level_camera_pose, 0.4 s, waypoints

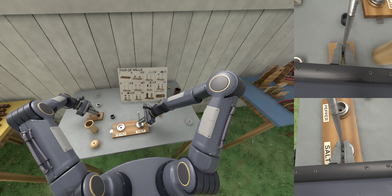R -51 626 351, -70 71 -9, -13 0 99, 4. L -389 637 432, 71 71 2, 2 0 -100, 5. Base. Camera 697, 0 73 68, 100 0 0
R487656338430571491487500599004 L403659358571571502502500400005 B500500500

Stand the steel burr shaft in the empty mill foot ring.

R487657338430571491487500599000 L403659358571571502502500400000
